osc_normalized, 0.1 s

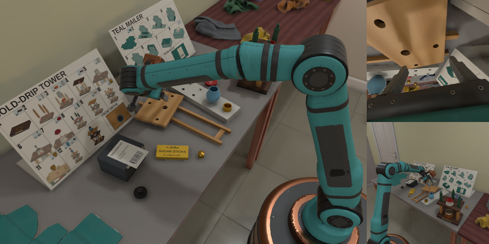R 827 109 72, 17 -60 -79, 96 27 0, 89. Camera 209 736 821, 42 -55 -72, -80 -60 0

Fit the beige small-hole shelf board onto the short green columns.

[0.000, 0.000, 0.000, 0.000, 0.000, 0.000, -0.62]
